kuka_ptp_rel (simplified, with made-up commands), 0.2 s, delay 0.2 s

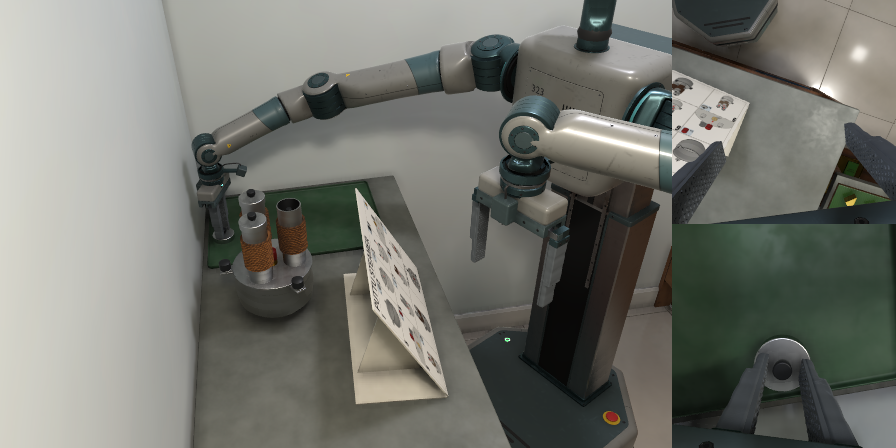R joints 73 49 -93 34 -83 72 -150, 669 -659 33, 0 0 -100, 72 69 0, 33. L joints 115 47 -96 109 -70 96 -118, 547 250 399, 0 0 -100, 0 100 0, 128. Torso joints 752. Base. Camera 1183 733 1050, -44 -69 -58, -82 57 -5

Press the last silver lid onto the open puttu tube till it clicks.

R: PTP_REL {A1 0.67, A2 0.57, A3 -0.15, A4 1.19, A5 -0.28, A6 0.46, A7 0.69}
R: GRIP(0.0)
